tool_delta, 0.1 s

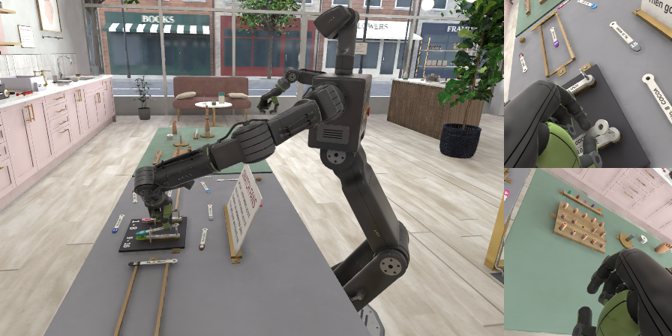R 85 293 1731, -1 100 0, -98 -1 19, 8, tips 18 30 107, 18 63 108, 6 43 74, -10 41 66, -21 39 60. L -243 513 933, 11 99 2, 16 0 -99, 2, tips 18 -34 107, 18 -56 108, 7 -45 67, -10 -41 59, -22 -40 54. Base. Camera 561, 1 32 95, 100 -2 0

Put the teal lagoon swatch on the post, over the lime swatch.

R500500500500500500499t500499500i500500500m500500500r500500500l501500499 L499500509500493500498t500497499i501504499m500500500r500501500l501500500 B500500500
